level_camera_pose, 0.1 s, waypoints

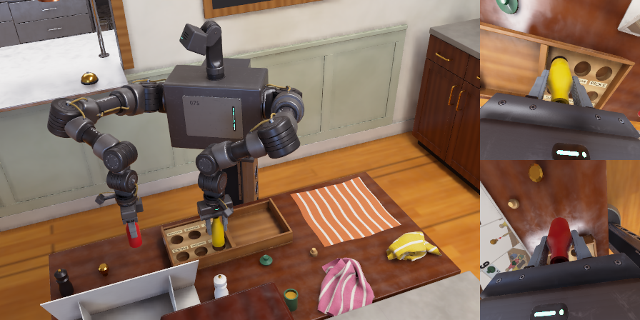R -405 1120 1222, 0 100 0, -24 -1 97, 43. L -129 1156 1249, 0 100 0, -95 0 -33, 43. Base. Camera 1272, -3 57 82, 100 4 0
R399780556500600500476499597043 L468789562500600500405500467043 B500500500

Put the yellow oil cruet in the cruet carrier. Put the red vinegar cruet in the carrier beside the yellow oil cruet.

R399780556499600500477500597039 L468791562500600500405500467039
